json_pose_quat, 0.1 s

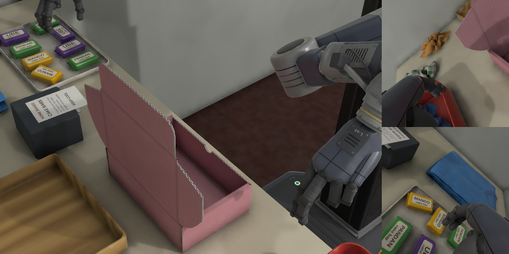R 480 -559 96, 0 0 -100, 100 5 0, 73, tips 15 3 125, 23 91 125, 6 91 125, -10 40 66, -21 39 60. L 460 280 183, 0 0 -100, -100 0 0, 96, tips 15 12 123, 23 -106 124, 6 -106 125, -10 -40 66, -22 -39 60. Base. Camera 979 612 846, -45 -59 -67, -79 61 0
{"right": {"position": [0.480, -0.559, 0.096], "rotation": [0.001, 0.691, 0.723, -0.002], "gripper": 0.073, "thumb": [0.015, 0.003, 0.125], "index": [0.023, 0.091, 0.125], "middle": [0.006, 0.091, 0.125], "ring": [-0.010, 0.040, 0.066], "little": [-0.021, 0.039, 0.060]}, "left": {"position": [0.460, 0.280, 0.183], "rotation": [0.000, 0.707, -0.707, -0.002], "gripper": 0.096, "thumb": [0.015, 0.012, 0.123], "index": [0.023, -0.106, 0.124], "middle": [0.006, -0.106, 0.125], "ring": [-0.010, -0.040, 0.066], "little": [-0.022, -0.039, 0.060]}, "base": [0.000, 0.000, 0.000]}

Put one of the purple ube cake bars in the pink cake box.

{"right": {"position": [0.478, -0.557, 0.059], "rotation": [0.000, 0.691, 0.723, -0.002], "gripper": 0.074, "middle": [0.007, 0.091, 0.125]}, "left": {"position": [0.460, 0.279, 0.183], "little": [-0.021, -0.039, 0.061]}}
